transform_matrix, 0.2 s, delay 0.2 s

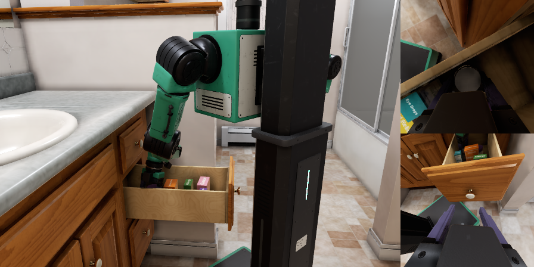R 168 -209 113, 39 64 -67, 69 -68 -25, 60. L 420 137 29, -2 28 -96, 93 36 8, 60. Camera -511 600 638, 75 -59 -30, -62 -78 -2
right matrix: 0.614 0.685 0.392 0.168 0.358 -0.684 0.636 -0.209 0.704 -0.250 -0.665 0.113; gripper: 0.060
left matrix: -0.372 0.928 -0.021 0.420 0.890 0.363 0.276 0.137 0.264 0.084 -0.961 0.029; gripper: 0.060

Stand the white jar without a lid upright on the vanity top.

right matrix: 0.614 0.685 0.392 0.168 0.357 -0.684 0.636 -0.209 0.704 -0.250 -0.665 0.113
left matrix: -0.357 0.934 -0.012 0.422 0.897 0.346 0.275 0.135 0.261 0.088 -0.961 0.057; gripper: 0.054
